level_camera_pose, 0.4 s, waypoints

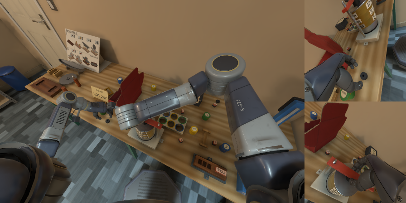R -37 519 283, 0 100 -1, 44 1 90, 20, tips 15 29 124, 24 64 125, 7 64 125, -10 43 56, -22 42 51. L -301 647 366, 0 100 0, -95 0 -31, 48, tips 15 -15 124, 23 -79 126, 6 -78 126, -10 -40 66, -22 -39 60. Base. Camera 712, 0 80 60, 100 0 0
R491630321500600499544501590020t500500500i500500500m500500500r500500500l500500500 L425662341500600500405500469048t500500500i500500500m500500500r500500500l500500500 B500500500

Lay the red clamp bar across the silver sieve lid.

R491630321500600499544501590021t500499500i500502500m500502500 L425662341500600500405500469039t500496500i500503500m500502500r500500499l501500500
